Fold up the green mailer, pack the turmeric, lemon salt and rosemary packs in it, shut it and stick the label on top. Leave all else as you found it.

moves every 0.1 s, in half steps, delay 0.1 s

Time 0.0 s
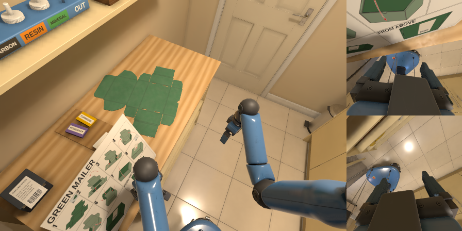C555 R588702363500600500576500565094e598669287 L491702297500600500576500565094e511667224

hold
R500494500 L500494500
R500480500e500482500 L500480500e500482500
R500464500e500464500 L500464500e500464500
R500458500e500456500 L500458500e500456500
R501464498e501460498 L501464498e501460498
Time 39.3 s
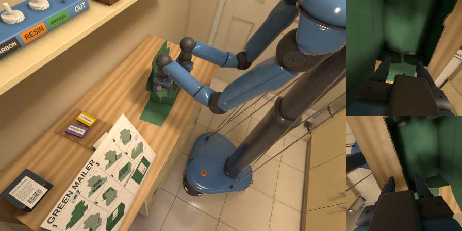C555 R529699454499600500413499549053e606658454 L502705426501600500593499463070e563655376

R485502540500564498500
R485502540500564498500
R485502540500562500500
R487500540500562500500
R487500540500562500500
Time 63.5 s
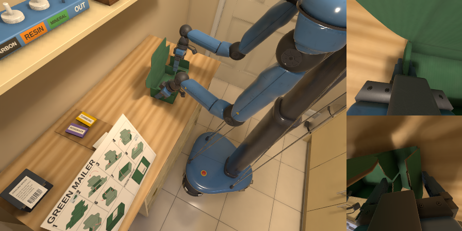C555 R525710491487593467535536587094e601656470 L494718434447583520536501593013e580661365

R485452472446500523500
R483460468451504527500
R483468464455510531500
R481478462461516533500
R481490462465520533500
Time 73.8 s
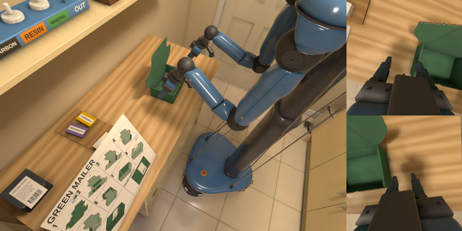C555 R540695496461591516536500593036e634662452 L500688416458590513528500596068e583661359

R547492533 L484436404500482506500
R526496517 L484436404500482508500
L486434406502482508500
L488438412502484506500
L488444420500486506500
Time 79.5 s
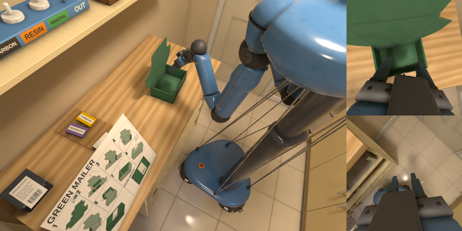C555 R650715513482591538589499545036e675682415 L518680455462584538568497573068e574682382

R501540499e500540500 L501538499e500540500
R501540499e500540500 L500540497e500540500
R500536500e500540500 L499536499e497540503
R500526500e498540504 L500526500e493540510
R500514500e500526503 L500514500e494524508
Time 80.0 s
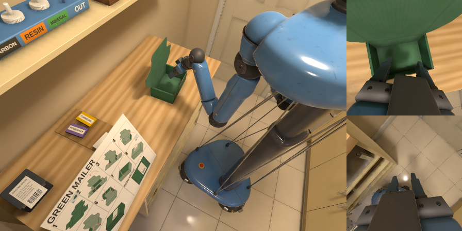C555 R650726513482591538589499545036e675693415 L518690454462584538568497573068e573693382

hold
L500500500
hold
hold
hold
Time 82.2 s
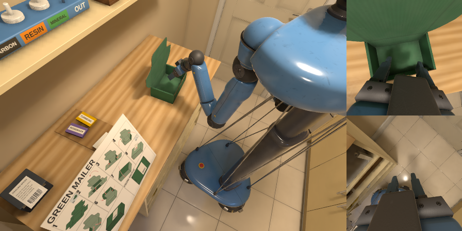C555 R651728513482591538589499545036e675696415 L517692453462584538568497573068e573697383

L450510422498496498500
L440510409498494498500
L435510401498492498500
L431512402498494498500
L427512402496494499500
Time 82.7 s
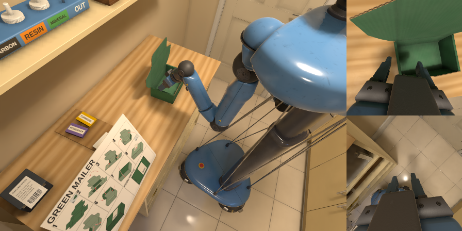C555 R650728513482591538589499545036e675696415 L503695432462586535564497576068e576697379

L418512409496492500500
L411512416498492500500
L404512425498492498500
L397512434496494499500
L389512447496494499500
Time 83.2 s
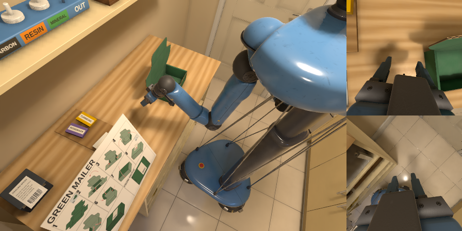C555 R651728513482591538589499545036e675696415 L480698408461587532560497580068e565696380

L384510458496492499500
L383510468496492499500
L380510475496494499500
L378510479498494500500
L379508481498492500500
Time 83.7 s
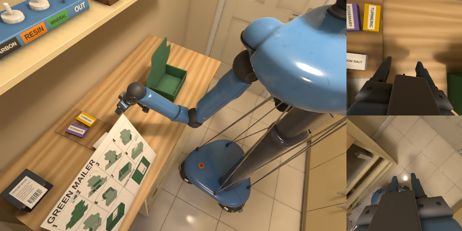C555 R650728513482591538589499545036e675696415 L449702396462589527555498584068e540689379

L379508481496492500500
L381508481496494499500
L389508484498494498500
L400506486498494500500
L424504489
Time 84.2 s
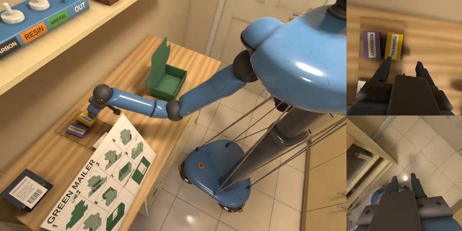C555 R650728513482591538589499545036e675696415 L416705390462590523550499587068e515674378

L449500494498498502500
L476498499
L492498503
hold
hold
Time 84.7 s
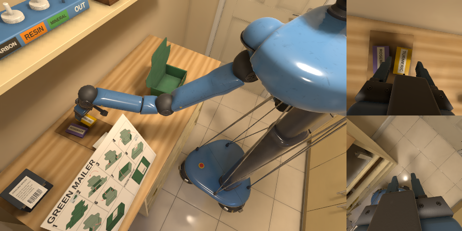C555 R650728513482591538589499545036e675696415 L404705388461590521548500588068e506664377

hold
hold
L500514502500498498500
L500530502
L500534502
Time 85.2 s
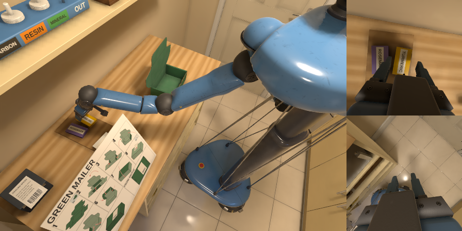C555 R650728513482591538589499545036e675696415 L404708388462590521547500588068e506664377

L500532502
L500522502
L502514500
L502512500
L502518500
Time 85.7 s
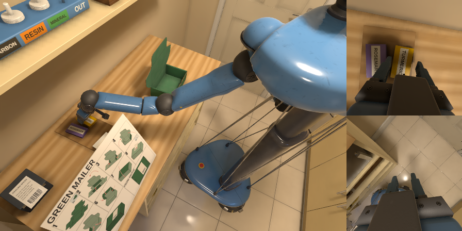C555 R650728513482591538589499545036e675696415 L404714388462590521547500588068e507665378

L500520500
L500516500
L500508500
hold
hold
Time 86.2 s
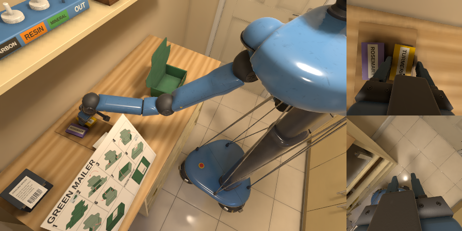C555 R650728513482591538589499545036e675696415 L404718388462590521547500588068e507665378

hold
hold
L500500500500500500485
hold
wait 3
L500500500500500500497
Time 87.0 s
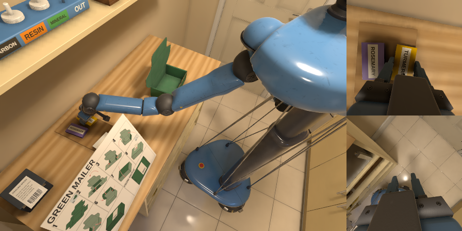C555 R650728513482591538589499545036e675696415 L404718388462590521547500588054e507665378

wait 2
L500496500
L502482500
L508464501
L541460505500498500500
L578462508
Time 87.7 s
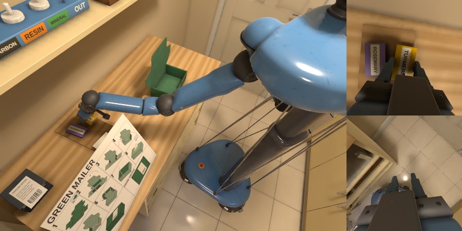C555 R650728513482591538589499545036e675696415 L406713389461590521547500588054e507666378

L604472511500498500500
L616478512
L623484513500498500500
L623486513500498498500
L621486513500498498500
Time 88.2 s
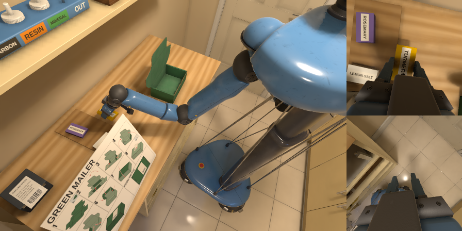C555 R650728513482591538589499545036e675696415 L436707392460590520545500589054e530684379

L621484515500496498500
L623484515
L623486517500498500500
L620486527500498500500
L616484538502498498500
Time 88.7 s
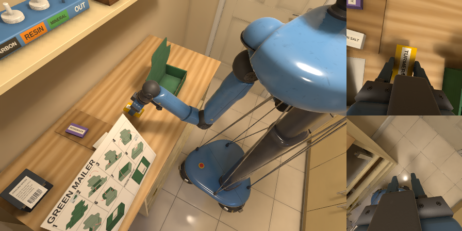C555 R650728513482591538589499545036e675696415 L469702396460590518542501591054e556694380

L607482553502498498500
L598482570500496500500
L583482586502496504500
L569482600505498505500
L554484608507498505500
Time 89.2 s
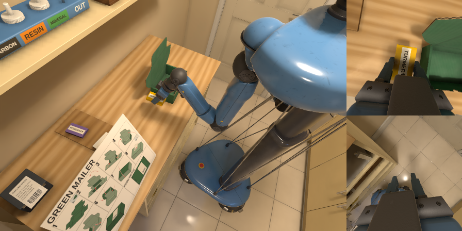C555 R651728513482591538589499545036e675696415 L496697415457589518539500592054e575697379

L543484616509498505500
L537486618511498505500
L535486615510498503500
L532488607510500501500
L528492595508500499500
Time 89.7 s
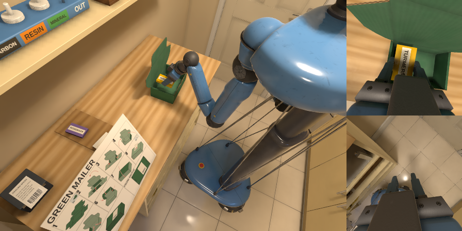C555 R650728513482591538589499545036e675696415 L507693446453585523537495593054e572696384

L521504568502500498500
L511512539498500496500
L504510516498500496500
hold
hold
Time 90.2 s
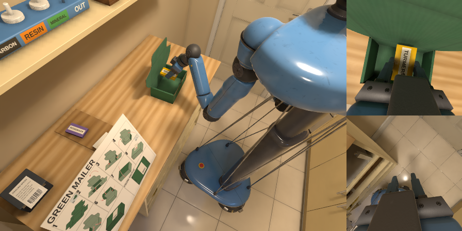C555 R650728513482591538589499545036e675696415 L510695459455586523537494593054e568695392

hold
L500516500
L502536500498500498500
L502558498494500497500
L502574498491500495500
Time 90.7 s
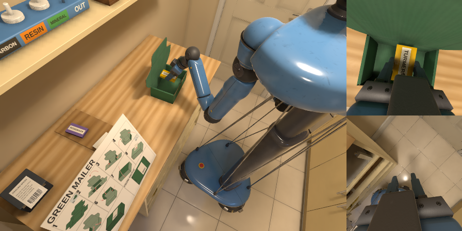C555 R651728513482591538589499545036e675696415 L510700458456587522537495593054e569696390

L502578498491500495500
L502570498493500495500
L502554498
L500536500
L500516500
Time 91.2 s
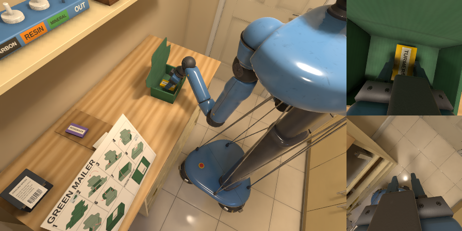C555 R650728513482591538589499545036e675696415 L511719458459590517536499593054e572696385

hold
hold
L500500500498500500514
hold
hold
hold
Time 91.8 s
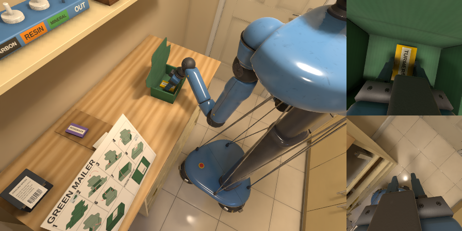C555 R650728513482591538589499545036e675696415 L511720458459590516537500593054e572696385

hold
hold
L500490500
L500472500
L500448500
L500424500
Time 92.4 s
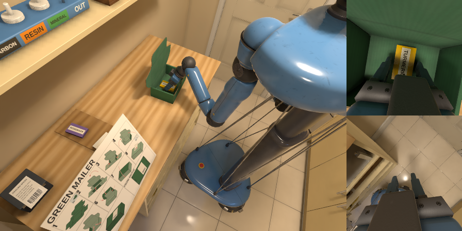C555 R650728513482591538589499545036e675696415 L511717458459590516537500593068e572696386

L495412491506496503500
L486412471515492508500
L475430445515482510500
R500498498 L461458414513472508500
L451486395507466505500
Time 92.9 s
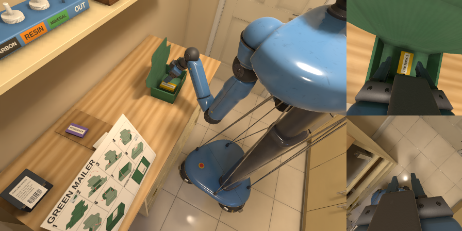C555 R650728513482591538589499545036e675696415 L508696452453586521530494595068e569696388

L446504388500462502500
L443512386498460498500
L443514386496460497500
L440514389496462497500
L436516391495462495500
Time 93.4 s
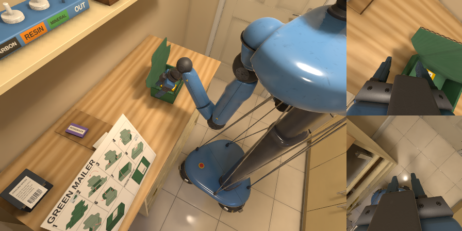C555 R650728513482591538589499545036e675696415 L493695421448585505496492600068e572697381

L431516396495460495500
L425514399495460493500
L419514403495460493500
L414514408497460492500
L412514412497460492500
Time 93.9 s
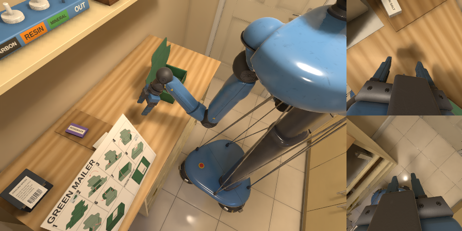C555 R650728513482591538589499545036e675696415 L474699393456588484460496591068e561695383

L409512415497460494500
L405512419498462498500
L405514421500462500500
L410512425500464500500
L417510430498466500500
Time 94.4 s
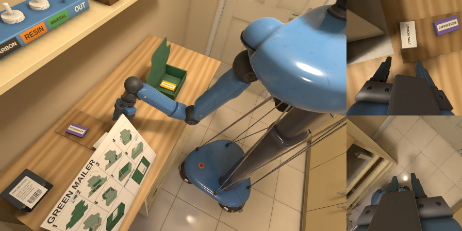C555 R650728513482591538589499545036e675696415 L449703370469590470429499570068e537688382

L430508442498472500500
L450506458500480502500
L471504477500488502500
L489502491
hold
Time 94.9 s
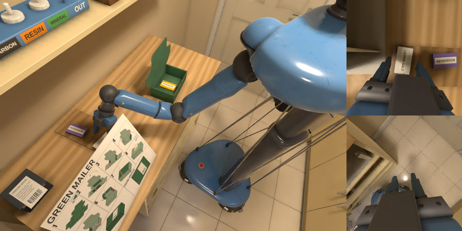C555 R650728513482591538589499545036e675696415 L433706356477590463415500552068e522679378

hold
L498514502
L498530502
L500542502
L500546500
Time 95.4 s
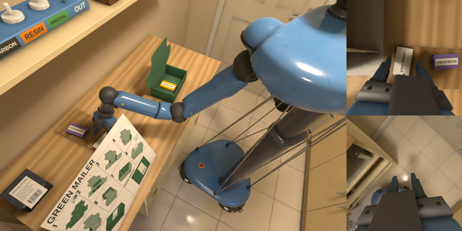C555 R650728513482591538589499545036e675696415 L433709356477590463415500552068e522680378

L500540500
L500532500
L500518500500498500500
hold
hold
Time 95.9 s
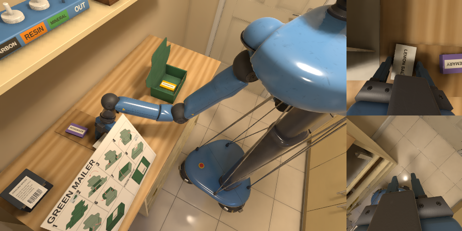C555 R650728513482591538589499545036e675696415 L433719356477590463414500551068e524681378

hold
L502500500
L502500500500500500485
hold
hold
hold
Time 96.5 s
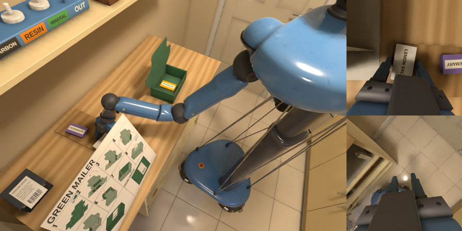C555 R650728513482591538589499545036e675696415 L433719356477590462414500551068e524681378

hold
L500498500500500500497
L500496500
L500480500500502500500
L507464505500506500500
L533456522500520500500
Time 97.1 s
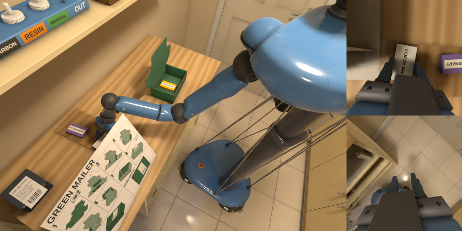C555 R650728513482591538589499545036e675696415 L433717356477590463414500552054e524681378

L563458538500538500500
L583464550498552500500
L592470559498558500500
L597474562500560500500
L599476562500560498500
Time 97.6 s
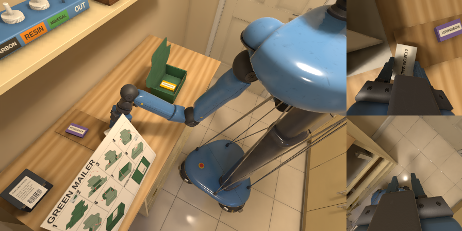C555 R650728513482591538589499545036e675696415 L450706367465590473439500580054e542690380

L597478566500560498500
L596478573500558500500
L595480579500554500500
L590482588500550500500
L581484597502542502500
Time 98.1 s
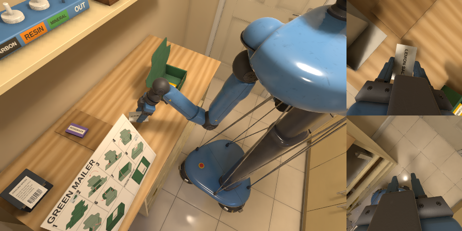C555 R650728513482591538589499545036e675696415 L476700386455589495490501600054e565696380

L573488602502536504500
L564490607503530506500
L557492614505524505500
L549494617506518503500
L545496617506514501500
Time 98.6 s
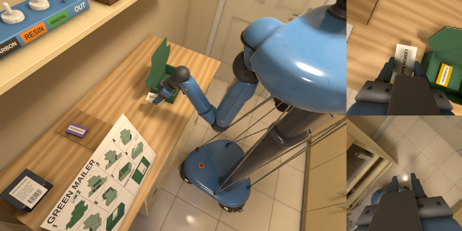C555 R650728513482591538589499545036e675696415 L495696415452587511522500598054e577697378

L541496618506512501500
L541496620506512501500
L538496612506512499500
L535498600504510498500
L526498575502506498500
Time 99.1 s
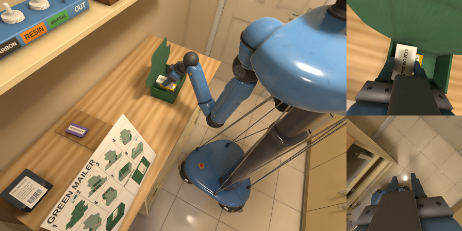C555 R650728513482591538589499545036e675696415 L507695446453586521534496594054e571696385

L518498550502504500500
L509498525502504500500
L503498508
hold
hold
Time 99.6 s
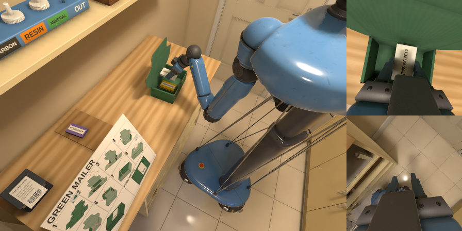C555 R650728513482591538589499545036e675696415 L511695458455586523537495593054e568696391

L500514500500500498500
L500530500498500496500
L500548500494498497500
L500562498491498495500
L500566498491500495500
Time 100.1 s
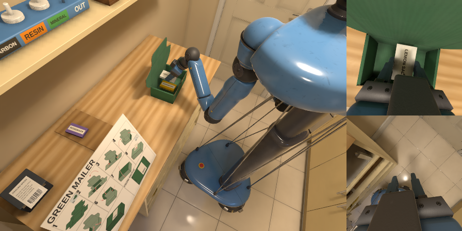C555 R650728513482591538589499545036e675696415 L511701458456587521537496593054e570696389

L500558500493500495500
L500544500
L500530498
L500514498
hold
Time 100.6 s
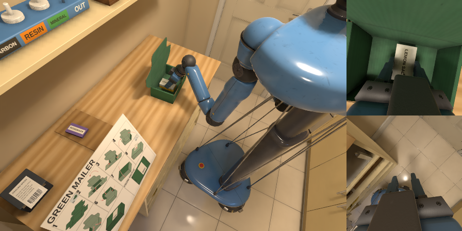C555 R650728513482591538589499545036e675696415 L510716458459590516536499593054e572696386

hold
hold
L500502500498500500534
hold
hold
hold
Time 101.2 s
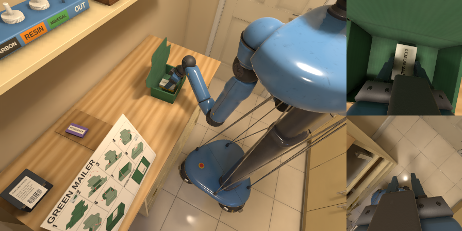C555 R650728513482591538589499545036e675696415 L511716458459590516536500593064e572696386

hold
hold
L500488500
L500472500
L500450500
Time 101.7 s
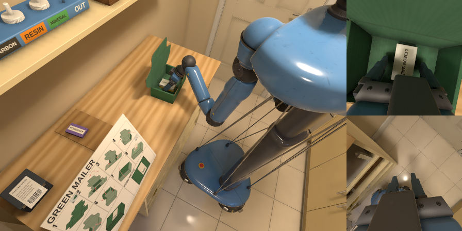C555 R650728513482591538589499545036e675696415 L510715458459590516536500593088e571696386

L500428500502500500500
L494420487506498503500
L481422462515496510500
L470442435516494512500
L459472410507492507500
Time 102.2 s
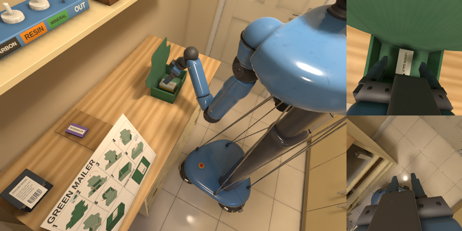C555 R650728513482591538589499545036e675696415 L509697454456587521535496593088e569696390

L451494397498492502500
L448506394494490501500
L446512394492490497500
L443512396491490495500
L435512401493488495500
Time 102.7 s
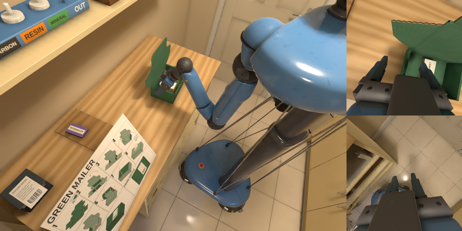C555 R650728513482591538589499545036e675696415 L496695427453586517528496596088e572697381

L426512406493488495500
L419512413493490493500
L409514421495490495500
L400512430498488496500
L396512441500488498500
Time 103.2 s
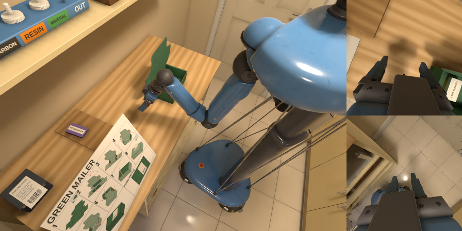C555 R650728513482591538589499545036e675696415 L475698402456590509518499598088e561695382

L393512449500490500500
L390510457498490500500
L386510462498490500500
L385510464498490502500
L385510464500490502500
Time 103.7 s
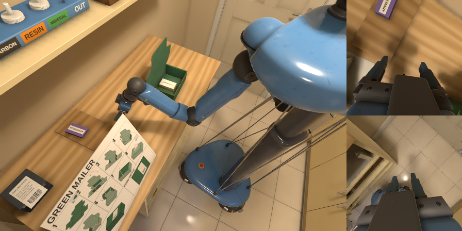C555 R650728513482591538589499545036e675696415 L449701389457590505510499600088e539689381

L385510464500490500500
L385510464500490500500
L387510464500490502500
L391508465498490502500
L400506470498490502500
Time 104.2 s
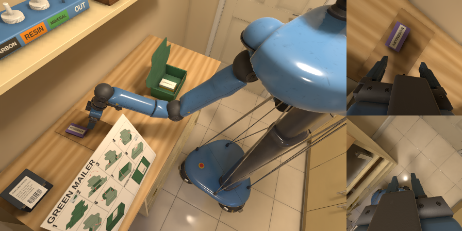C555 R650728513482591538589499545036e675696415 L414704377457590500499499600088e516674378

L418506476500492502500
L441504483
L467502492500498500500
L486500500
hold
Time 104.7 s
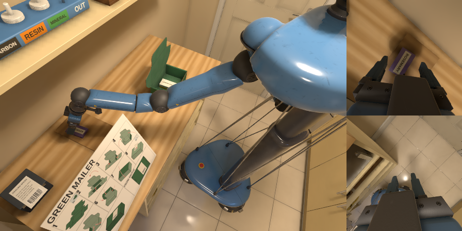C555 R650728513482591538589499545036e675696415 L395706371457590498494499600088e500656376

hold
hold
L500516502
L499532504498500502500
L499542504
